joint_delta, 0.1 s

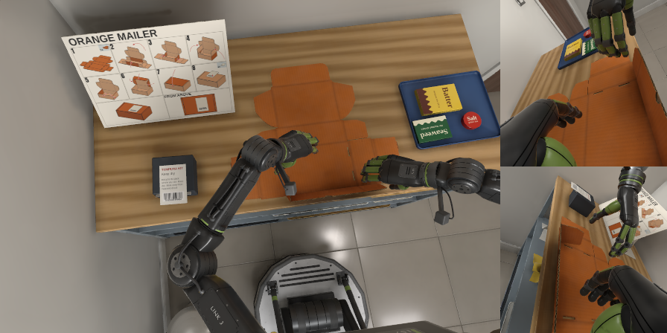R joints 99 56 -109 114 99 -37 -15, 446 -130 110, 5 7 -100, 40 91 8, 65, tips 15 7 125, 21 87 126, 4 87 125, -12 88 122, -28 89 109. L joints 65 34 -57 86 86 -71 -23, 536 90 112, -4 -6 -100, -40 91 -4, 96, tips 15 15 121, 21 -109 123, 4 -109 124, -12 -110 120, -28 -107 100. Torso joints 436. Base. Camera 309 257 1026, 24 -4 -97, -13 -99 1

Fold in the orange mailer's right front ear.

R517585475605389511619501t500500500i500501500m500500500r500500500l500501500 L503447488426512492400500t500500500i500501500m500500500r500500500l500500500 B500500500
